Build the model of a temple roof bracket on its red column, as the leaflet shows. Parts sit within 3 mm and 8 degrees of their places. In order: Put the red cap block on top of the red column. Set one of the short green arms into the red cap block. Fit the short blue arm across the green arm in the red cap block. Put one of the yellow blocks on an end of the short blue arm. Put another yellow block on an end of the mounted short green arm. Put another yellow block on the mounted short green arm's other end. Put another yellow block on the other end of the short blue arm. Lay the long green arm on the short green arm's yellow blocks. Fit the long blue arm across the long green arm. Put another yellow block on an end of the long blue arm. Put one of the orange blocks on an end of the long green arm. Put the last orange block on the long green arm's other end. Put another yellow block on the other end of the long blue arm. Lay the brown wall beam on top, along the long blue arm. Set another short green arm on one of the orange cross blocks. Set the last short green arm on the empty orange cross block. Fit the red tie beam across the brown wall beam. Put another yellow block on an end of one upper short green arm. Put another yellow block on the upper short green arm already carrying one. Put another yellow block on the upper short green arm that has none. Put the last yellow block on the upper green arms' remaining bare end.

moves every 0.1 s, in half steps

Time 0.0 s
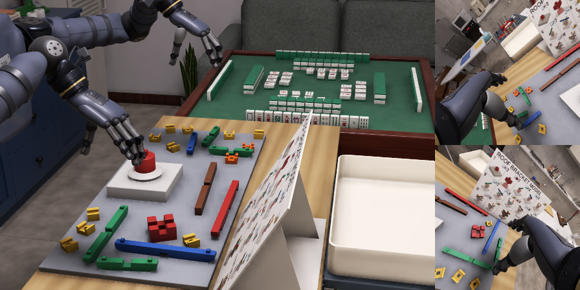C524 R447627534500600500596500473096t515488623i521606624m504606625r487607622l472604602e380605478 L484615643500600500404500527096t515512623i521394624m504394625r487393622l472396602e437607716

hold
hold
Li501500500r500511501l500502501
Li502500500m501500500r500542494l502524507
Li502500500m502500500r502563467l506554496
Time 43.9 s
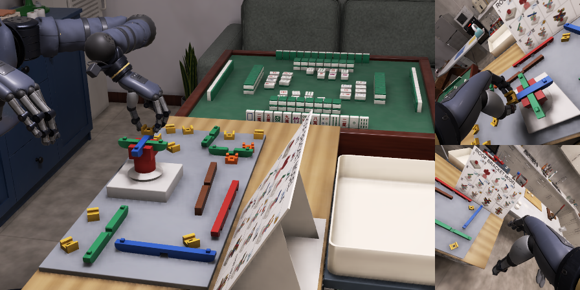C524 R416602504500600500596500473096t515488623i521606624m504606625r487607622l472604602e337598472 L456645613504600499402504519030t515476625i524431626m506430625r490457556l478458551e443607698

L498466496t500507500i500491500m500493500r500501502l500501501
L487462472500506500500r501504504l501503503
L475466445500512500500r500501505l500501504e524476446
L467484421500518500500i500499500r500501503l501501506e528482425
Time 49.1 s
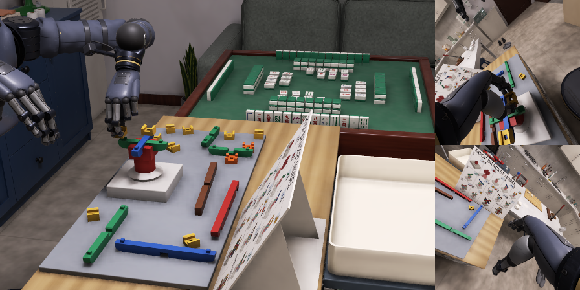C524 R415602504500600500596500473096t515488623i521606624m504606625r487607622l472604602e337598472 L441641600500600495517505599025t515475624i524435626m506433625r490458556l478458551e441610701

L515510543501518501500
L506512514
L500510500
hold
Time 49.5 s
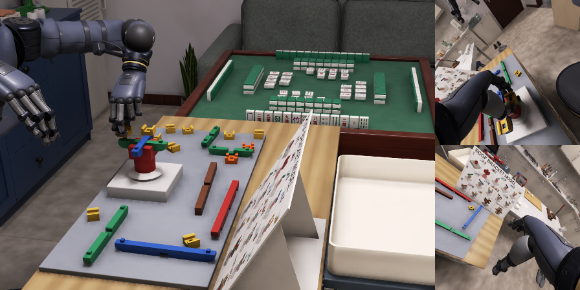C524 R416602504500600500596500473096t515488623i521606624m504606625r487607622l472604602e337598472 L442643604499600496522504598025t515475624i524435626m506433625r490458556l478458551e439611705

hold
hold
hold
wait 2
L500502500500494500500
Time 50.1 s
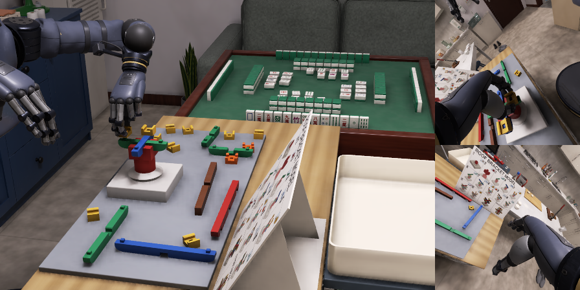C524 R416602504500600500596500473096t515488623i521606624m504606625r487607622l472604602e337598472 L442643604499600496521504598025t515475624i524435626m506433625r490458556l478458551e439611705

L499506501500490500500
L499508501
L500510500500498500500
L501510499500498500500
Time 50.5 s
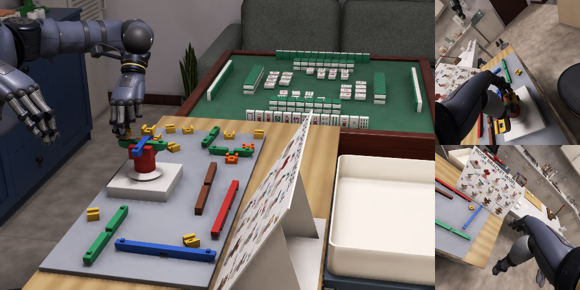C524 R415602504500600500596500473096t515488623i521606624m504606625r487607622l472604602e337598472 L442644604499600496517504598025t515475624i524435626m506433625r490458556l478458551e438612706

L501508499500496500500
L501504499
L500502500
hold
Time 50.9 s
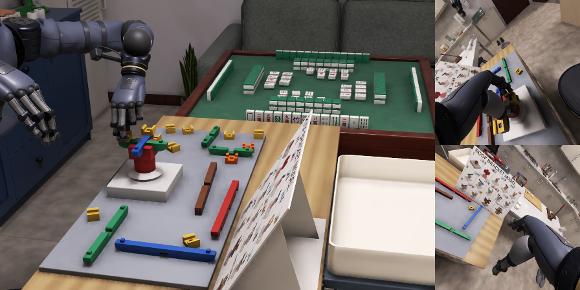C524 R415602504500600500596500473096t515488623i521606624m504606625r487607622l472604602e337598472 L442645603499600496515504599025t515475624i524435626m506433625r490458556l478458551e438612706

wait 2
L500500500t501494499i500504499m500503499
L500502500t501500500i500501500m500501500
Lt500501500i500498500m500498500
L500496500t500502500i500497500m500497500
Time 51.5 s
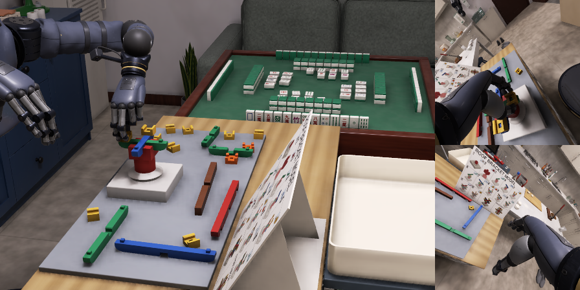C524 R415602504500600500596500473096t515488623i521606624m504606625r487607622l472604602e337598472 L442646603499600496515504599028t515477624i524434626m506433625r490458556l478458551e438612706

L500480500t500503500i500496500m500496500
L498464496500498500500t500507500i500490500m500492500r500501502l500501502
L489464474500492500500t500505500r500503503l500501504
L481476447500486500500r500501506l500501503
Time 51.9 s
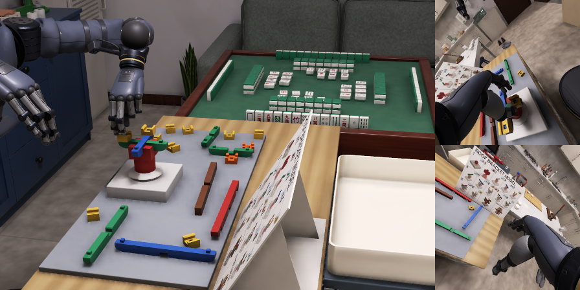C524 R416602504500600500596500473096t515488623i521606624m504606625r487607622l472604602e337598472 L441640601499600496513504599042t515482624i524425626m506425625r490459558l478459553e440610704

L472500426500482500500r500500504l501502503
L471524416500478500500r500500503l501502503
L469540415500478500500r500500502l501501503e529508424
L469548421499478499500i500501500r500500502e523514421
